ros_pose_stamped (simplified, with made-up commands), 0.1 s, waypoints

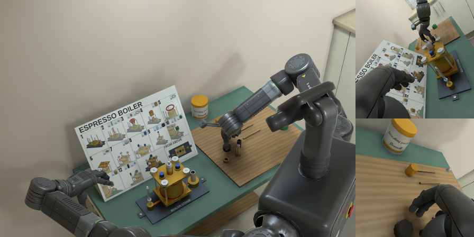R 438 -369 51, 0 0 -100, 43 -90 0, 45, tips 15 17 124, 24 77 126, 6 77 125, -10 40 66, -21 39 59. L 596 194 208, -3 -28 -96, 10 95 -28, 96, tips 15 12 123, 21 -106 124, 4 -106 125, -13 -107 122, -28 -104 102. Base. Camera -147 727 1281, 45 -60 -66, -83 -56 -6
right_pose: {position: {x: 0.4378, y: -0.3690, z: 0.0515}, orientation: {x: 0.975, y: 0.223, z: 0.000, w: 0.001}}
right_gripper: {position: 0.0447}
right_thumb: {thumb_x: 0.0149, thumb_y: 0.0171, thumb_z: 0.1245}
right_index: {index_x: 0.0240, index_y: 0.0766, index_z: 0.1258}
right_middle: {middle_x: 0.0063, middle_y: 0.0770, middle_z: 0.1253}
right_ring: {ring_x: -0.0100, ring_y: 0.0402, ring_z: 0.0660}
right_little: {little_x: -0.0211, little_y: 0.0393, little_z: 0.0594}
left_pose: {position: {x: 0.5963, y: 0.1935, z: 0.2084}, orientation: {x: -0.051, y: -0.988, z: 0.143, w: 0.010}}
left_gripper: {position: 0.0960}
left_thumb: {thumb_x: 0.0150, thumb_y: 0.0120, thumb_z: 0.1231}
left_index: {index_x: 0.0211, index_y: -0.1057, index_z: 0.1242}
left_middle: {middle_x: 0.0040, middle_y: -0.1062, middle_z: 0.1253}
left_ring: {ring_x: -0.0125, ring_y: -0.1069, ring_z: 0.1215}
left_little: {little_x: -0.0281, little_y: -0.1044, little_z: 0.1022}
base: {forward: 0.0000, left: 0.0000, turn_left: 0.000}

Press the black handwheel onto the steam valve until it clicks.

right_pose: {position: {x: 0.4378, y: -0.3681, z: 0.0515}, orientation: {x: 0.975, y: 0.223, z: 0.000, w: 0.000}}
right_gripper: {position: 0.0443}
right_thumb: {thumb_x: 0.0150, thumb_y: 0.0166, thumb_z: 0.1245}
right_index: {index_x: 0.0240, index_y: 0.0768, index_z: 0.1258}
right_middle: {middle_x: 0.0063, middle_y: 0.0768, middle_z: 0.1253}
right_ring: {ring_x: -0.0101, ring_y: 0.0402, ring_z: 0.0658}
right_little: {little_x: -0.0213, little_y: 0.0393, little_z: 0.0587}
left_pose: {position: {x: 0.5960, y: 0.1937, z: 0.2078}, orientation: {x: -0.047, y: -0.989, z: 0.142, w: 0.011}}
base: {forward: 0.0003, left: -0.0001, turn_left: 0.000}
